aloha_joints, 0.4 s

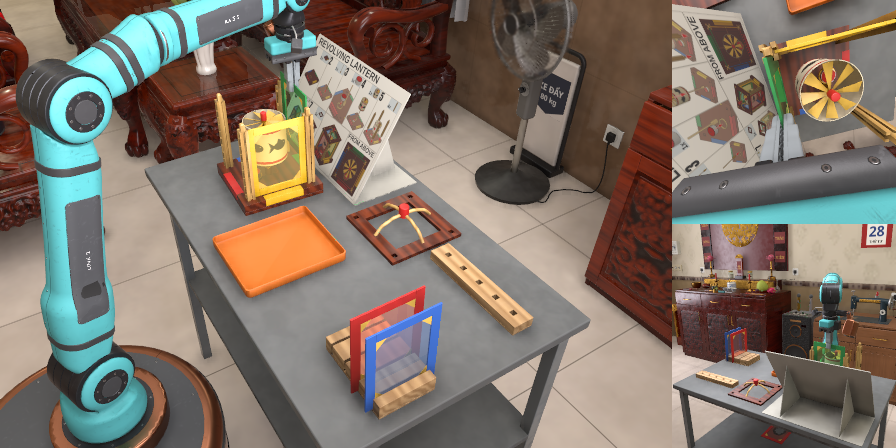R joints -2 7 83 0 89 -66, 733 24 257, 0 0 -100, -93 38 0, 2. Base. Camera -209 -936 918, 58 51 -63, 65 -76 -1
[-0.035, 0.128, 1.452, 0.002, 1.560, -1.150, 0.02, 0.000, 0.000, 0.000]

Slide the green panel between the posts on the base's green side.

[-0.035, 0.124, 1.533, 0.002, 1.482, -1.150, 0.00, 0.000, 0.000, 0.000]
